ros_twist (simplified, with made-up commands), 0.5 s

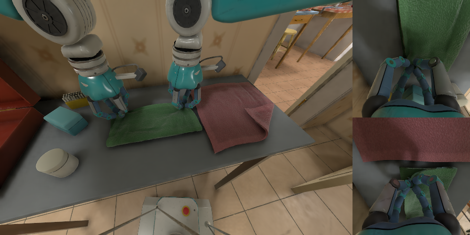R 414 -9 828, -1 1 -100, -86 52 1, 1, tips 0 -3 120, 13 0 119, 0 11 118, -12 0 120. L 373 177 828, 0 1 -100, -52 -85 -1, 2, tips 0 15 121, 13 0 120, 0 0 120, -13 0 120. Base. Head 2 50. Camera 154 3 1073, 64 2 -77, 3 -100 0

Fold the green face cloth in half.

right_twist: {linear: {x: 0.001, y: 0.001, z: 0.002}, angular: {x: 0.00, y: 0.00, z: 0.00}}
right_gripper: {position: 0.033}
right_thumb: {thumb_x: 0.000, thumb_y: -0.064, thumb_z: 0.023}
right_index: {index_x: 0.058, index_y: 0.000, index_z: 0.029}
right_middle: {middle_x: 0.000, middle_y: 0.053, middle_z: 0.028}
right_ring: {ring_x: -0.065, ring_y: 0.000, ring_z: 0.033}
left_twist: {linear: {x: 0.000, y: 0.001, z: 0.002}, angular: {x: 0.00, y: 0.00, z: 0.00}}
left_gripper: {position: 0.041}
left_thumb: {thumb_x: 0.000, thumb_y: 0.050, thumb_z: 0.022}
left_index: {index_x: 0.064, index_y: 0.000, index_z: 0.034}
left_middle: {middle_x: 0.000, middle_y: -0.088, middle_z: 0.039}
left_ring: {ring_x: -0.066, ring_y: 0.000, ring_z: 0.032}
cmd_vel: {linear: {x: 0.000, y: 0.000}, angular: {z: 0.000}}
head: {pan: 0.00, tilt: 0.00}
